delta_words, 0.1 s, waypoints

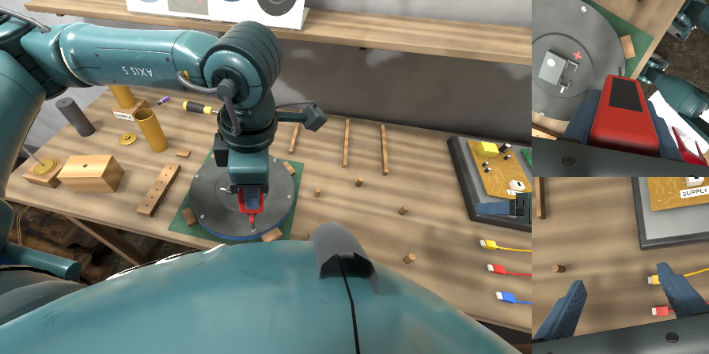R 446 384 210, 8 87 49, 99 0 -15, 76. L -22 324 219, -1 100 1, 2 1 -100, 42. Base. Head 14 53. Camera 517, 0 80 60, 100 0 0

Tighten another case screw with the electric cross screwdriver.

R away 1 cw 1 L down 8 away 1 tipaway 0 close 10 B500500500
